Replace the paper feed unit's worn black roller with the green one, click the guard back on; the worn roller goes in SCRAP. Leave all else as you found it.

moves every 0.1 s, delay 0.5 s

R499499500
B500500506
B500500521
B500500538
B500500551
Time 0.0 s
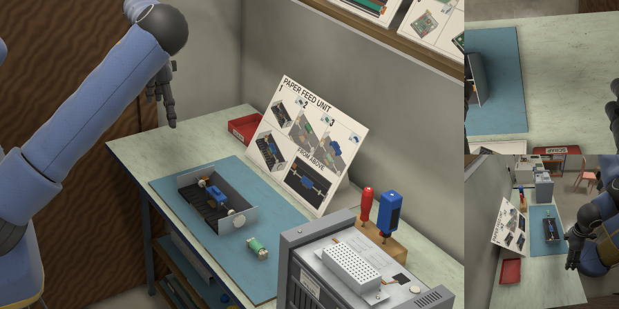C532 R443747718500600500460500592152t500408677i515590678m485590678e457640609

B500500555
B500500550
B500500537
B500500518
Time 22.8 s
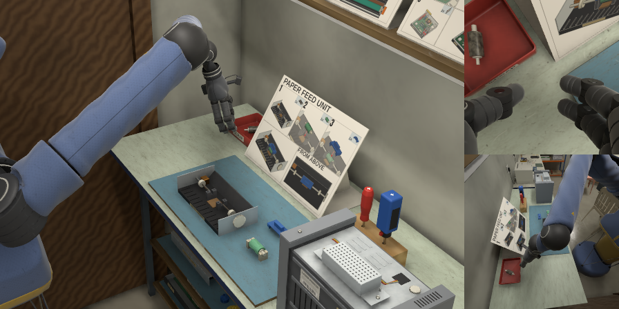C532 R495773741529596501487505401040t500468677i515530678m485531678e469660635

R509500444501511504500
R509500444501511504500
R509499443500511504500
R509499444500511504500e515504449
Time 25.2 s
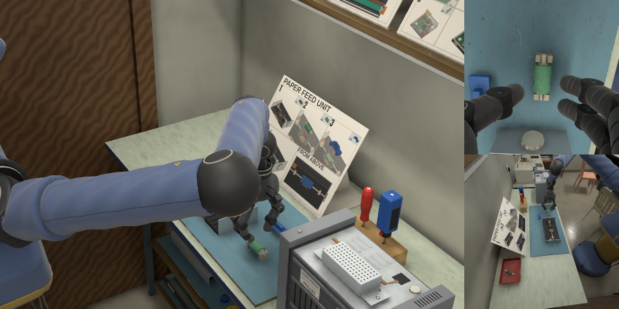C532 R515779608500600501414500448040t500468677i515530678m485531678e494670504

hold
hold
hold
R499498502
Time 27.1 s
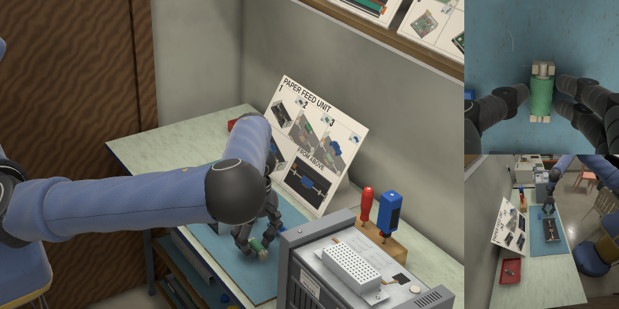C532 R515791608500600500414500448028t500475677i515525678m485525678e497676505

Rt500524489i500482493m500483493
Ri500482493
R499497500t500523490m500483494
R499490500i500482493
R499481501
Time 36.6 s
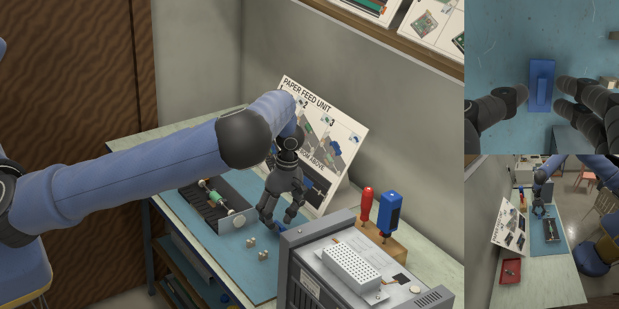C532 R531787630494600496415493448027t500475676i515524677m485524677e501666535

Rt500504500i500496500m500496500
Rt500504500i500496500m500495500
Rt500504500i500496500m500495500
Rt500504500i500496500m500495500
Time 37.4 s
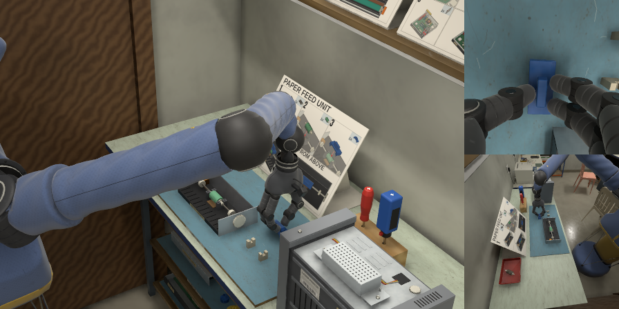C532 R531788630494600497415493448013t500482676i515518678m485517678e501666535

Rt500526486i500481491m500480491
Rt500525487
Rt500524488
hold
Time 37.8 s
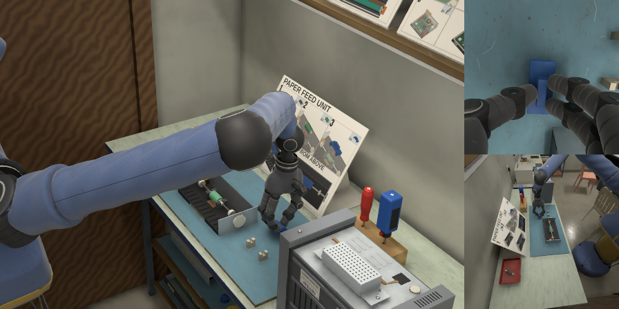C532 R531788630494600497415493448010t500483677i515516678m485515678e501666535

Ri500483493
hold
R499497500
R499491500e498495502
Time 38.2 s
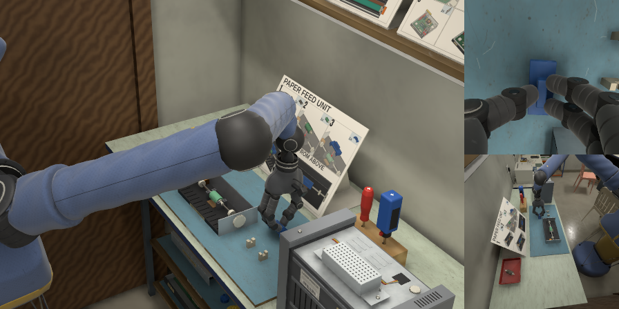C532 R531788630494600497415493448006t500485675i515514677m485514677e501666535

R498482501
R497471502
R496464502
R490463507
R482468513
R473478519e494487512
R465488524e496490515
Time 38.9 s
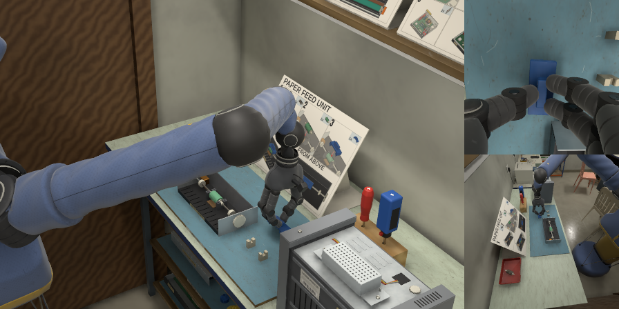C532 R531783630494600497415493448006t500485675i515514677m485514677e500663535

R460494528
R458497530500500500500
R456499530501500499500
R457499530e500497521
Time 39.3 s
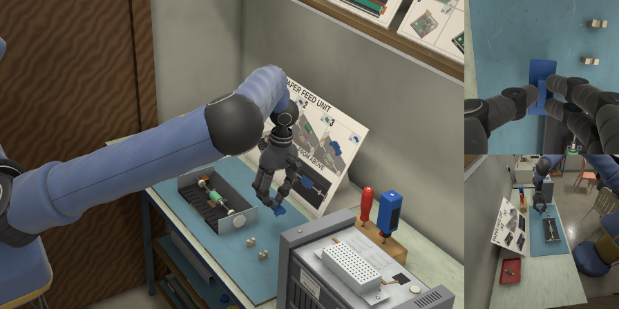C532 R526769634495600497415494448006t500485675i515514677m485514677e496657535

R459499528e499496523
R463499525
R471500520
R479500515
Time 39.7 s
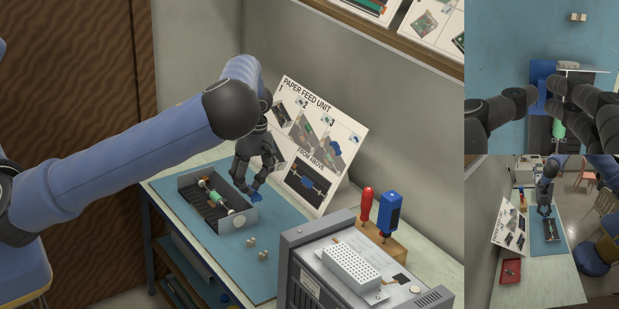C532 R509768646495600497415494448006t500485675i515514677m485514677e495653542

R485501510501499500500
R489502507
R493502504
R496502502
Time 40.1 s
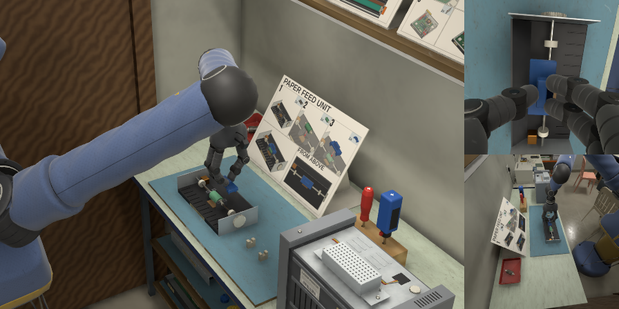C532 R493768657496600497415495448006t500485675i515514677m485514677e494651552

R498502501
R498501500
hold
R499499500
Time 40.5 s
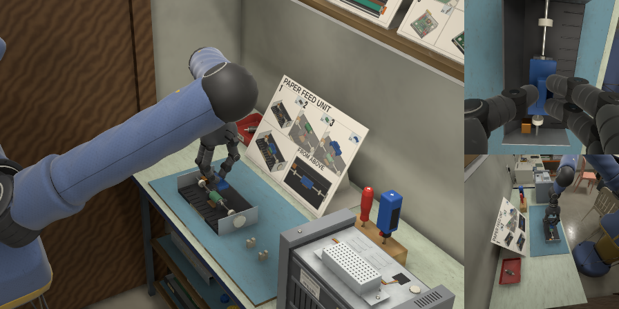C532 R487769661497600498415496447006t500485675i515514677m485514677e494652557

hold
hold
R498505500
R498511500e503505504
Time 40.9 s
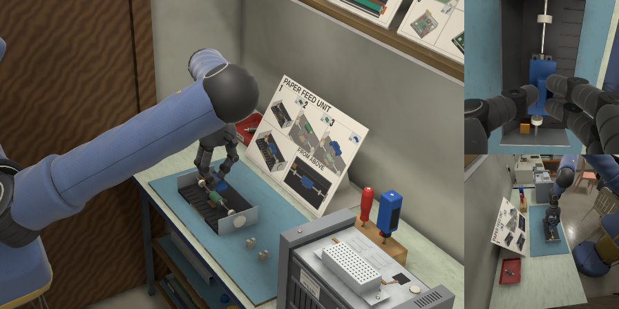C532 R487770661496600498415496447006t500485675i515514677m485514677e495652558

R498513500500501499500
R498511501
R498509501
R499506500
R498503500
R498502500
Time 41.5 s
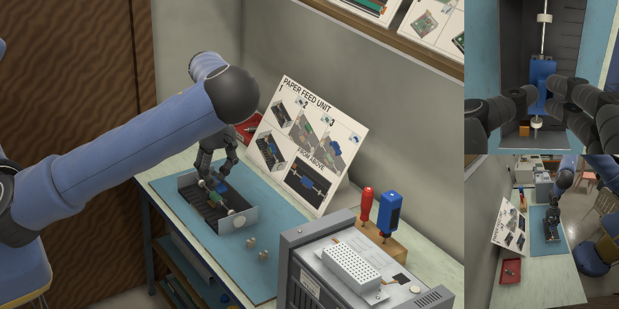C532 R487773661496600498415496447006t500485675i515514677m485514677e495653558

R499502500
R499502500
R499502500
R499501500
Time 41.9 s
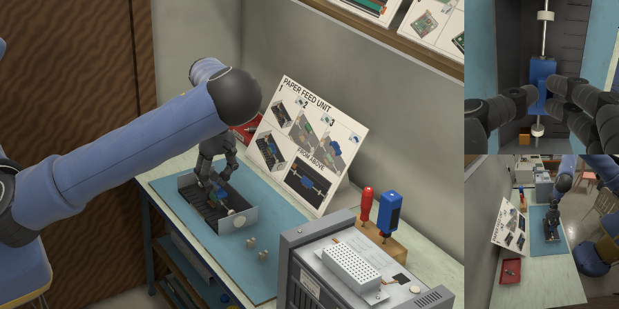C532 R487777661497600498415496448006t500485675i515514677m485514677e496655559

R499500500
hold
hold
hold
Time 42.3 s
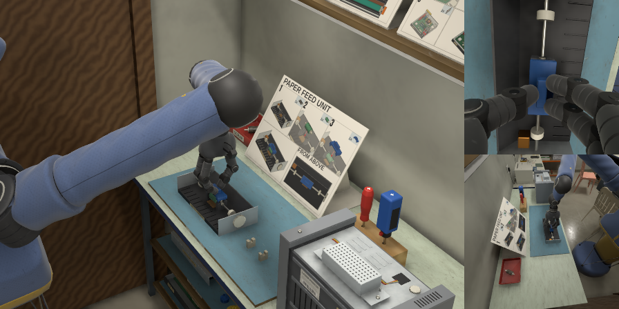C532 R487779661497600498415496448006t500485675i515514677m485514677e497656560

R499502501
R499506501
R499507500
R499509500
R499509500
hold
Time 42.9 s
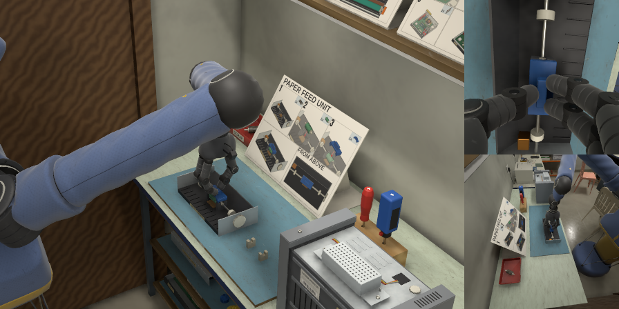C532 R487780661497600498415496448006t500485675i515514677m485514677e497657560

R499504500
R499500500
R499497500
R499495500
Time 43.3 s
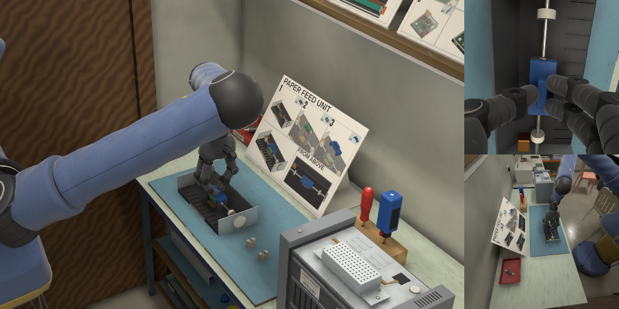C532 R487781661497600498415497448006t500486675i515514677m485514677e498658560

hold
hold
Rt500518492i500486494m500485494
Rt500506497i500495498m500495498
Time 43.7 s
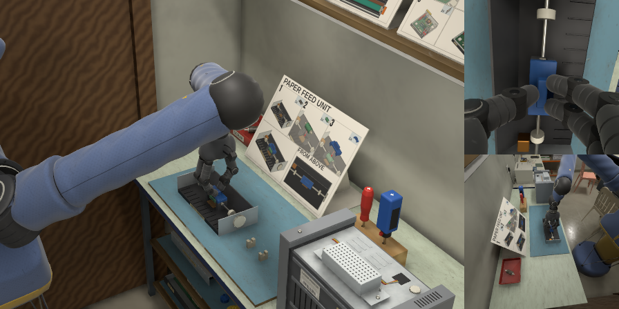C532 R487781661497600498415496448006t500486675i515514677m485514677e498658560

Rt500499500i500501500m500501500
Rt500498500i500502500m500502500
Rt500497500i500503500m500503500
Rt500496500i500504500m500504500
hold
Rt500497500m500503500
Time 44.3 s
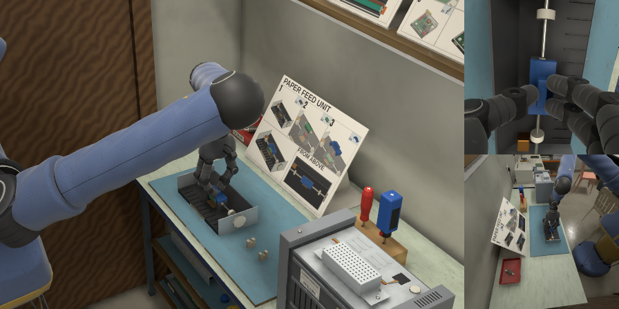C532 R487780661497600498415496448007t500485676i515515677m485515678e498658560

Rt500497500i500502500m500502500
Rm500502500
R498497500t500495500i500505500m500505500
R498489500t500490500i500510500m500510500e496494499
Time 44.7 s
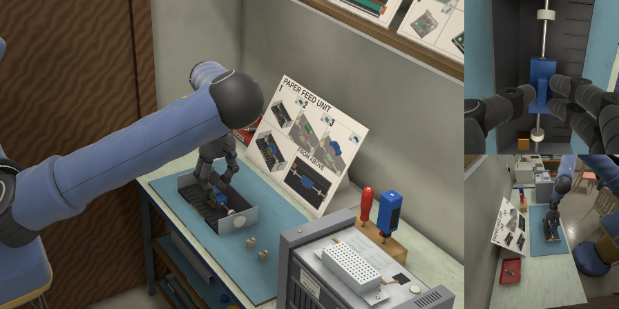C532 R487780661497600498415496448015t500481676i515519678m485518678e498657560

R499478500
R501464497
R503455493500500499500
R505458489501500498500e489481480
R506467488501500498500e490485480
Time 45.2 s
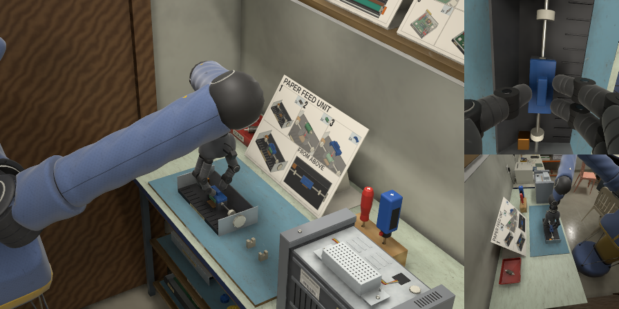C532 R486779661497600498415496448024t500476676i515523678m485523678e498657560

R505477490
R503486494500500499500
R501491497
R500494498
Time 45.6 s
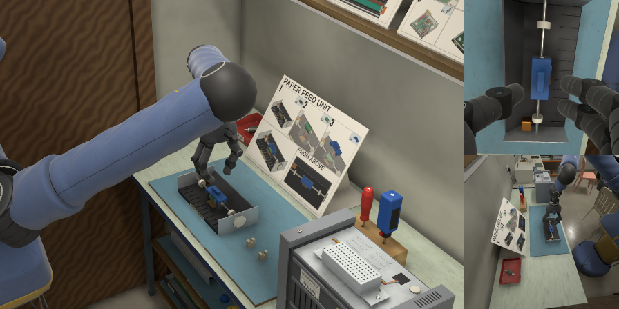C532 R488764659498600499415498448040t500468676i515530678m485530678e494650555

hold
hold
R498499500
hold
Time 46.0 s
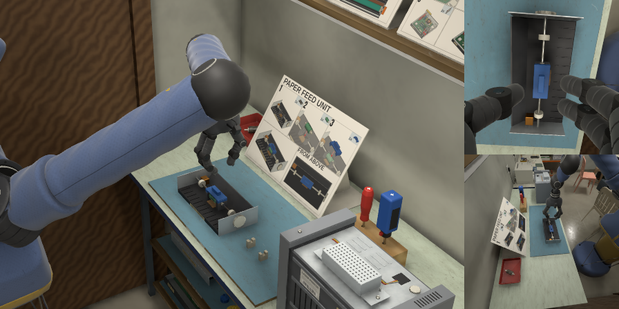C532 R490755655500600500415500448040t500468676i515531678m485531678e490645548

hold
hold
hold
hold
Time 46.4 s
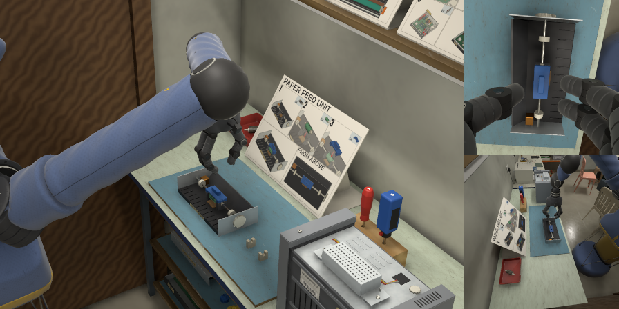C532 R491755655500600500415500448040t500468676i515531678m485531678e490645547

hold
hold
hold
hold
